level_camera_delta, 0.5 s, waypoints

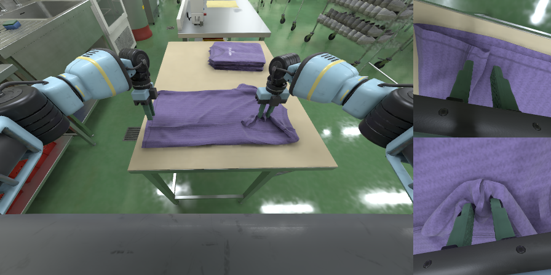R 255 453 441, -1 100 -9, 100 1 4, 25. L -237 436 421, 1 97 -26, -2 26 97, 25. Base. Head 0 55. Camera 1288, 0 82 57, 100 0 0

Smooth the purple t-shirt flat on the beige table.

R498498570530500502500 L474398483530500501515
